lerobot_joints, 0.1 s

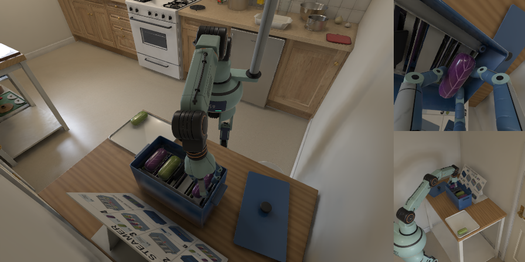R joints 2 52 49 12 69 -73, 684 21 152, 9 19 -98, 39 90 21, 45, tips 0 -33 146, 25 16 146, -24 16 145. Torso joints 303. Base. Camera 1013 41 750, -68 -10 -72, -15 99 0
{"j1.pos": 2.4, "j2.pos": 51.8, "j3.pos": 48.9, "j4.pos": 12.4, "j5.pos": 69.4, "j6.pos": -72.8, "grip.pos": 32, "thumb_x.pos": 0.0, "thumb_y.pos": -33.4, "thumb_z.pos": 146.5, "index_x.pos": 24.5, "index_y.pos": 15.7, "index_z.pos": 145.5, "middle_x.pos": -24.5, "middle_y.pos": 15.8, "middle_z.pos": 145.4, "t1.pos": 303.2, "forward.pos": 0.0, "left.pos": 0.0, "turn_left.pos": 0.0}

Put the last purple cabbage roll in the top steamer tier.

{"j1.pos": 2.4, "j2.pos": 52.2, "j3.pos": 49.6, "j4.pos": 12.5, "j5.pos": 68.2, "j6.pos": -73.1, "grip.pos": 22, "thumb_x.pos": 0.0, "thumb_y.pos": -29.4, "thumb_z.pos": 145.4, "index_x.pos": 22.6, "index_y.pos": 13.2, "index_z.pos": 144.7, "middle_x.pos": -22.5, "middle_y.pos": 13.7, "middle_z.pos": 144.4, "t1.pos": 303.3, "forward.pos": -0.2, "left.pos": 0.0, "turn_left.pos": 0.0}
